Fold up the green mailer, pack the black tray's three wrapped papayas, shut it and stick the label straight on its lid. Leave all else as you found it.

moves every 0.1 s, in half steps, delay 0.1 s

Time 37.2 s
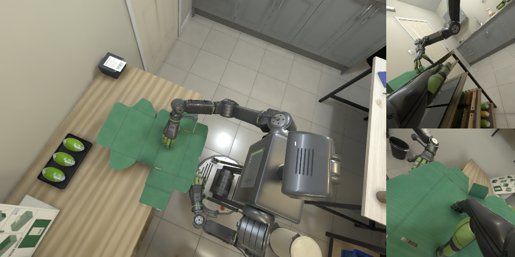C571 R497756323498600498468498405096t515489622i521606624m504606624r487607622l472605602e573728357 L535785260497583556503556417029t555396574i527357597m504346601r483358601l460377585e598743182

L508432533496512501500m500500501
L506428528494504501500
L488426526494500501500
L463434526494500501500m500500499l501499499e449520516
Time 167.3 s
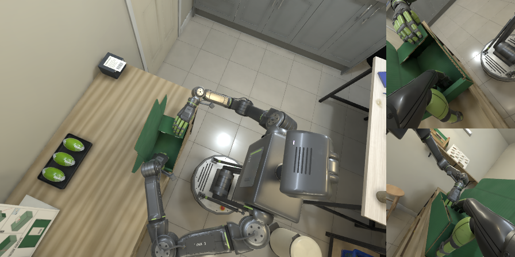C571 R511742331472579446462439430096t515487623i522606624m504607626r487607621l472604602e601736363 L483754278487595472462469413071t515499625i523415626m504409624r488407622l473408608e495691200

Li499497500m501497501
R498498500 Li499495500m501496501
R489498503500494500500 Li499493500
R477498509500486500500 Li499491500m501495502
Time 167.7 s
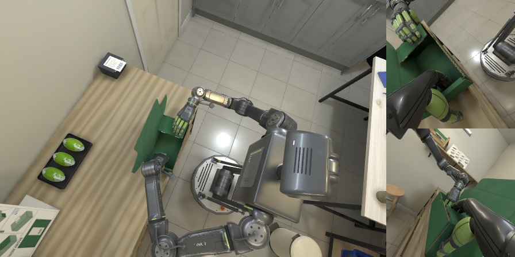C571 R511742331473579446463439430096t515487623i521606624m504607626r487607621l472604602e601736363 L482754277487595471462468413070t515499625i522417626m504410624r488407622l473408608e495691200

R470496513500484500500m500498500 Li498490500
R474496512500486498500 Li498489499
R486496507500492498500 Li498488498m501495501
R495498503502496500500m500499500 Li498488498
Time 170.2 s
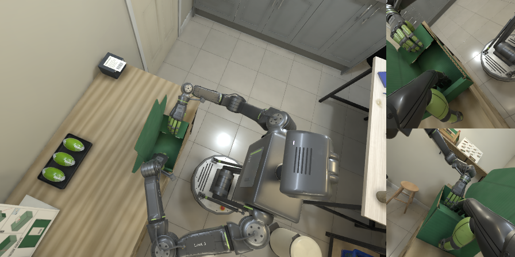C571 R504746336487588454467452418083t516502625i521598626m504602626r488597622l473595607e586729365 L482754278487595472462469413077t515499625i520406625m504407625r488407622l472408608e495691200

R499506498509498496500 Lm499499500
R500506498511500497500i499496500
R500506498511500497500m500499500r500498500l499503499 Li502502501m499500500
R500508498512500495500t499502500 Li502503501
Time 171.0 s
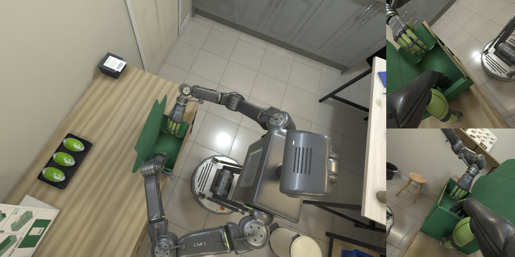C571 R504749337493595469466468412075t515507625i521594626m504599626r488593621l472595607e584726367 L482754278487595472463470412077t515499625i521407625m503407625r488407622l472408608e495691200

R500506498514500495500t500502500i500497501m500498500r500498500l500499501 Li502503500
R500504500514500495500 Li502504500
R500502500511500497500i500497500
R502502499 Li502504501
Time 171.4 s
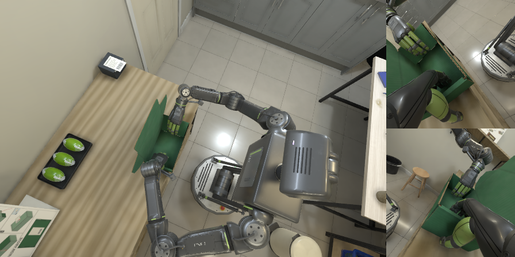C571 R504751337496597477465477409072t515508625i521593626m504598626r488592621l472594608e583725367 L482754278487595472463470412077t515499625i521407625m504407625r488407622l472408608e495691200

Rt500501500m500499500r500498500l500499500
Rt500502499i500498500
R500498498i500497500m500499500l500499500 L500498498500500500500i502504501
Rt500502499i500496500m500498500l500499501 Li502505501
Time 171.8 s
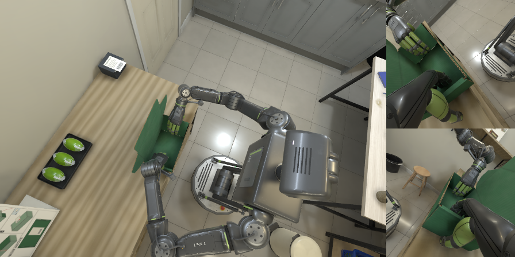C571 R504751337496598479465479409069t515510625i521591626m504597626r488591621l472592608e583725368 L482754278488595473463470412076t515499625i522409626m504407625r488407622l472408608e495691199

Rt500503500i500495500m500496500r500498501l500497501 Li500502501
Rt500504500i500495500m500495500l500496501 Li498498500
Rt500504500i500495500l500496501 Li498497499
Rt500504500i500494500m500497500l500497500 Li498497499
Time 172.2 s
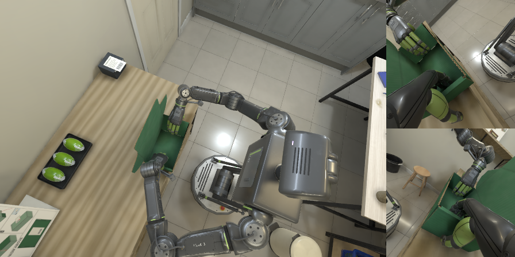C571 R504751337497598479465479409063t515513625i521589625m504592626r488590622l472589609e583725368 L482754278488595473463470412075t515499625i522410626m504407625r488407622l472408608e495691199

R502498500504500499500t500505500m500497500 L500502498i499497499
R501500502513500499500i500494500l500498500 L501506496496500501500i500499500
R501502502515500497500t500507499i500494500m500497499l500498500 L500512492493502502500i500499500
R501502502515500497500t500507499i500493500m500497500l500497500 L500516490493502502500i500499500
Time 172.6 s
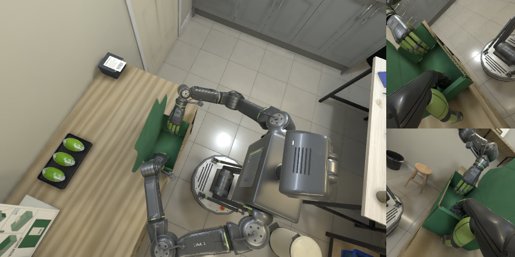C571 R504751338497599484464484408057t515515625i521586625m504589626r488589622l472586609e583724368 L482754278487595471462469413076t515499625i521408625m504407625r488407622l472408608e495691200

R501502502513500497500t500506499i500493500m500496500l500497500 L500520490493500502500
R501502502513498497500t500507499i500492500m500496500l500497500
R501504502511498497500t500508499i500491499m500496499l500497500
R501504502511498498500t501508499i500491499m500496500r500499500l500497500 Li501499501
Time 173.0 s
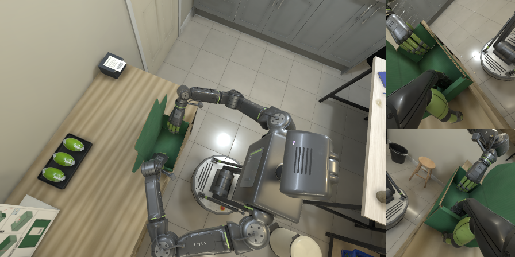C571 R504752339500600494465494407046t515522624i521581626m504584625r488589622l472582609e582723369 L482754278486595471462468413076t515499625i520408625m504408625r488407622l472408608e495691200

R501502502513498499500t501509499i500491499m500496500l500497500
R501502502513498499500t501510498i500491499m500495500l500496500
R500502500511500498500t500510498i500491499m500495499r500499500l500496500
R500502500511500498500t500511497i500491499m500495499l500496500
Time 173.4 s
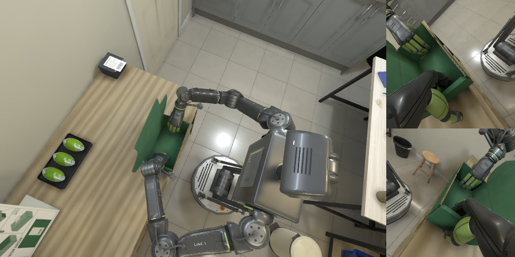C571 R505753340501600504465504406032t516529623i521573625m504578625r488588622l472577609e581722369 L482754278487595472462469413076t515499625i521409626m504408625r488407622l472408608e495691200

R500502500511498498500t500511498i500492499m500496500r500498500l500497500
R500502500511496498500t500512497i500491499m500496500l501497500 L499520487i501498500
R502504500511496497500t500513497i499489498m500496500r500498500
R501506502511498497500t500514496i499487498r500498500l500497500 Li500498500
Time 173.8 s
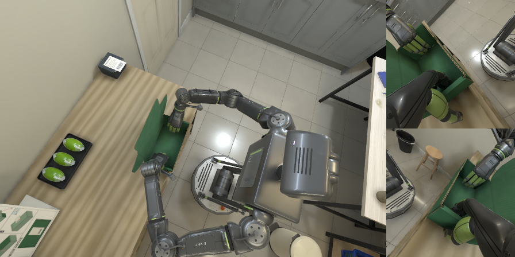C571 R505753341502599510467510406028t516531623i521573625m504574624r488586622l472573609e580721369 L482754278487595472462469413076t515499625i521408625m504408625r488407622l472408608e495691200

R501508502511496498500t500516495i500486497m500496499r500497499
R501508504513496499500i500485497
R501510504511498497500t500517494i500484497m500495499r500497500
R502510507t500518494i499483496r500496500
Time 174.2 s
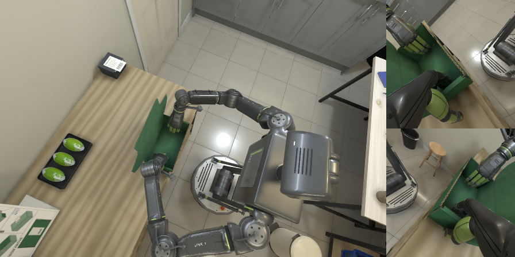C571 R505753341502599516469516406026t517532623i521573625m504574624r488583621l472571609e578720369 L482754278487595472462469413076t515499625i521407625m504408625r488407622l472408608e495691200

R503510505507500498500
Rt500519493i500483496m500495499r500496500 Li501500500
hold
Rt500521492i500482496m500494499r500496500l500498500
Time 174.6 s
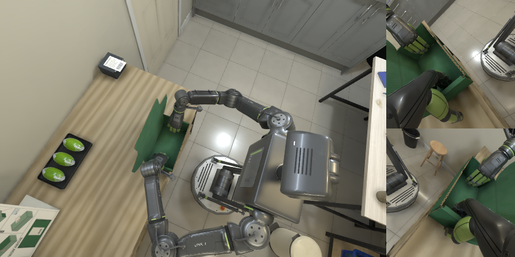C571 R505753341503598517470517406021t517535622i521570624m504571624r488579621l472571609e578719369 L482754278487595472462469413076t515499625i521407625m504408625r488407622l472408608e495691200

Rt500521491i499483496r500496500 Li501500501
Rt500522491i499483496m500495499r500496500l500498500
Rt501523490m500496499r500496499l501498500 Li500500501
Rt501522491i500486496r500496499l501497500
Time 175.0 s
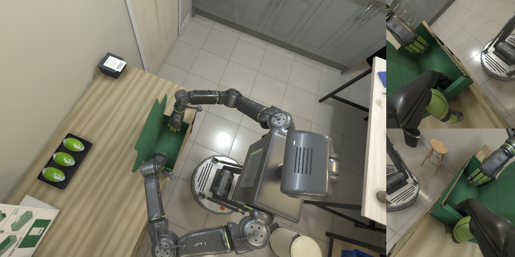C571 R505754342503598519469519407011t516538621i521563624m504565623r488574621l472569609e578719369 L482754278487595472462469413076t515499625i521408626m504408625r488407622l472408608e495691200

Rt501522491i500487496m500497500r500496500l500497500
R498504493i499487496l500497500
Rt501521491i499487496m500498500r500498500
Ri499486495m500498499r500497500l500498500 Li500498500
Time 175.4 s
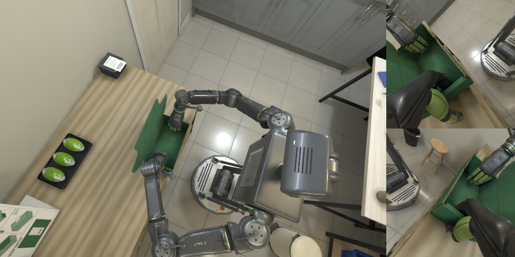C571 R505754343503598519469520407005t516541621i521560624m504562623r488569621l472564609e578719369 L482754278487595472462469413076t515499625i521409626m504408625r488407622l472408608e495691200

Rt500511496i500493498m500499500r500499500l500499500
Rt500500499i500501500m500501500r500501500l500501500
Rt500498500i500503500m500503500r500504500l500504500
Rm500503500r500502500l500504500
Rm500500501r500498500l500503500 Li500498500
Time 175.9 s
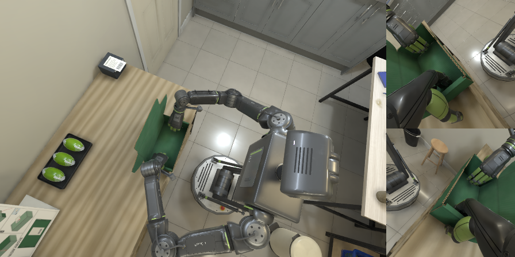C571 R505754342503598519470519407012t516537622i521563624m504564623r488571621l472567609e578719369 L482754278487595472462469413076t515499625i521408626m504408625r488407622l472408608e495691200

Ri500499500m500499500r500496500
Ri500499500 Li500498499
Rt500502499
hold
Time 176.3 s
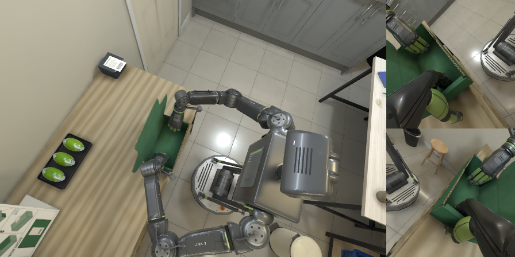C571 R505754342503598519470519407011t516536622i521562624m504563623r488567621l472568609e578720369 L482754278487595472462469413076t515499625i521407625m504408625r488407622l472408608e495691200

hold
Rt499493502i500499501m500500502r499497501l500495500
Li500499501
Rm500499502r500496500l500495500
Ri500497501m500497501r500494500l500495500
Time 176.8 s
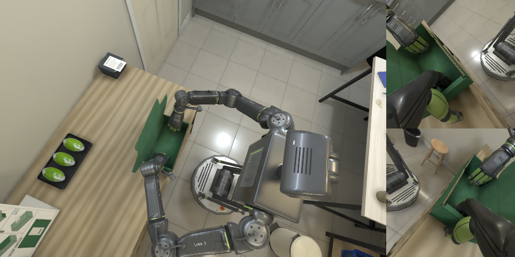C571 R505754342503598519470519407017t515530624i521561625m504563625r487564622l472563609e578720369 L482754278487595472462469413076t515499625i521408625m504408625r488407622l472408608e495691200

Ri500496500m500496500l500495500
Ri500495500m500495500r500495500l500495500
Ri500499499m500495500r500494500l501495500
Rm500495500r500494500l501495500
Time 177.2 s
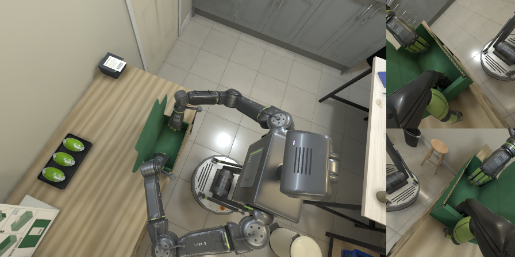C571 R505754342503598519470519407014t515529624i521558626m504559625r487558622l472558609e578720369 L482754278487595472462469413076t515499625i521408625m504408625r488407622l472408608e495691200

Rt500505499i500496499m500499499l500497500
Rt502518495i500489497m500496498r501496498
Rt503529489i499484494m501493496r501494497
Rt503528488i499482492m501490495r501493497
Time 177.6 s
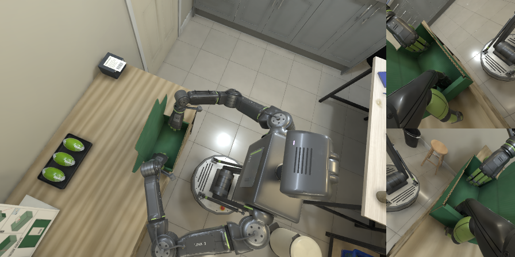C571 R505754342503598518470518406006t516537622i521557625m504557625r487556622l472554609e578720369 L482754278487595472462469413076t515499625i521408625m504408625r488407622l472408608e495691200

Ri498481492m501489495r501493497l500499500
Rt503524490
Rr501493497
Rt503525489i504481492
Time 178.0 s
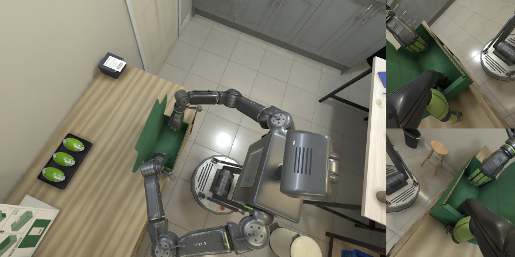C571 R505754342503598517470517406004t515537622i516556625m504556625r488555622l472553609e578720369 L482754278487595472462469413076t515499625i521408625m504408625r488407622l472408608e495691200

hold
R500500500504502499500
R500498500498504491500
R498498500492506484500
R498498500488506481500
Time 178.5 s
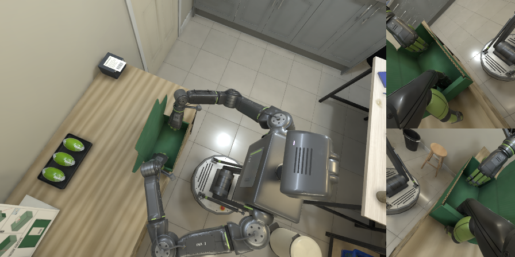C571 R505754342507599514470515406004t515536623i516555625m504556625r487555622l472553609e578720369 L482754278487595472462469413076t515499625i521407625m504408625r488407622l472408608e495691200

R502498500490506481500
R502498500494506482500 Li500499501
R504500499498506483500t503526488m500492496r501495498l500498500
R504502499500504484500
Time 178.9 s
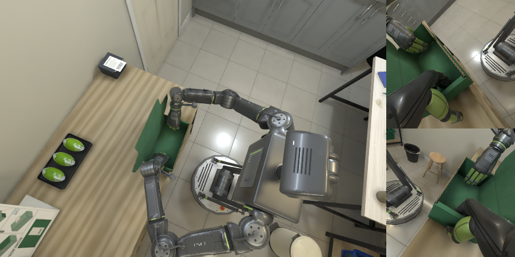C571 R506754341521598506468513406004t515535623i517554624m504555624r488554621l472553609e572718366 L482754278487595472462469413076t515499625i521407626m504408625r488407622l472408608e495691200

R504504499499504485500
R506508499499504485500m501493497r500496498l499500500
R508512500499504487500
R508512500498504489500
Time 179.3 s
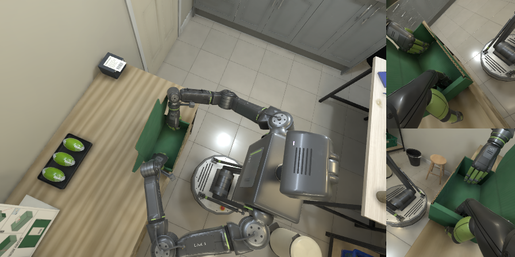C571 R506754341527596505468514406004t514535623i516554624m504554624r488554621l471553610e570717365 L482753278487595472462469413076t515499625i521407626m504408625r488407622l472408608e495691200

Li500500499
hold
hold
R508516500499504487500t502520493i503486494m500495498r501498499 L502512492496494499500t500495500i500506500m500506500r500506500l500506501
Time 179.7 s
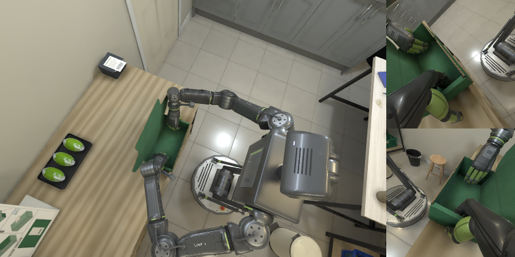C571 R506754341527596505468514406004t514535623i517554624m505554624r487554621l471553610e570717365 L482754278487595472462469413076t515499625i521407625m504408625r488407622l472408608e495691200

R510518500499504485500t501507498i501495498m500498499r500499500 L502504492501488496500t500489500i500515501m500512500r500512500l500512501
R510520500500504484500t500499500i499501500m500501500r500501500l500501500 L501496494505486495500t500489500m500512500r500512500l500512500
R512522501500506482500t500497500i498503500m500503500r500503500l500502500 L500488498509486496500t500490500i500513500m500512500r500512500l500507499
R512524503500506482500i499503500m500503500r500503500l501503500 L501488502512490495500t500490500i500512500m500512500r500512500l500509499
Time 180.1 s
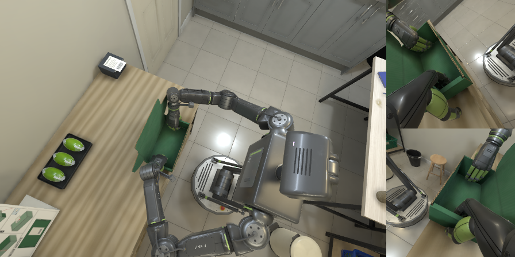C571 R506754341530595506467516407009t513532623i516556625m504556625r487556621l470554610e570716365 L482753277493597476469475408051t515488625i521422626m504421625r488421622l473421609e496692196

R512526503500504482500l500502500 L501494502512494495500t500490500i500513500m500512500r500512500l500512500
Rl500502500 L500498502510496494500t500490500i500512500m500512500r500512500l500512500
L499498504510496494500t500490500i500506500m500505500r500505500l500505500
R510526502497504487500 L498500501510498494500t500489500i500505500m500505500r500505500l500504500
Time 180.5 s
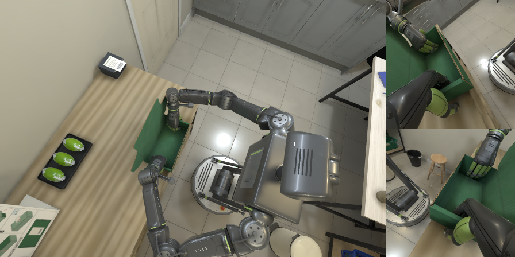C571 R507754341532594507467518407013t513530623i516557625m504558625r487558621l470557610e569716364 L483752277498599483472483405024t515476625i521436626m504435625r488435622l472434609e497693193

Rt501501499 L500500502510500492500t500498499i500503499m500501500r500503500
L500502502510502492500t500495498i500506498m500504499r500503500
L500504502510502492500t500497500i500502500m500501500
Rt501499501i502501500m500501500r500501501l502504500 L500506500510504492500t500492499i500502500m500501500
